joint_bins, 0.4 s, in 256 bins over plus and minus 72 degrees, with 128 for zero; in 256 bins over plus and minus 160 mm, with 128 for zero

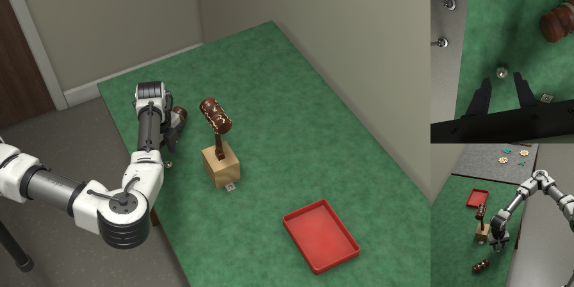R joints 49 87 -100 124 81 -84 -51, 628 87 52, 1 0 -100, 80 59 1, 38. Torso joints 645. Camera 557 -844 1189, 14 62 -77, 95 -30 -8

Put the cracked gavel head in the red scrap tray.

131 139 150 134 142 119 187 210 123
